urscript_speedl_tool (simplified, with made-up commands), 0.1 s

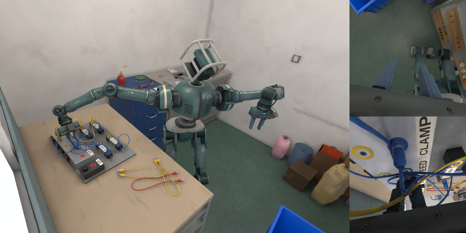R -503 735 823, 50 75 -43, 65 1 76, 12. L 504 560 861, -3 100 1, -100 -3 -5, 40. Base. Camera 817, 4 52 85, 100 -8 0

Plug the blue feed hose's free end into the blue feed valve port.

right: speedl(in_tool([0.000, 0.000, 0.000, 0.00, 0.00, 0.00]), a=5)
right: rq_move(255)
left: speedl(in_tool([0.000, 0.000, 0.000, 0.00, 0.00, 0.00]), a=5)
left: rq_move(162)
set_base([0.000, 0.000, 0.00])
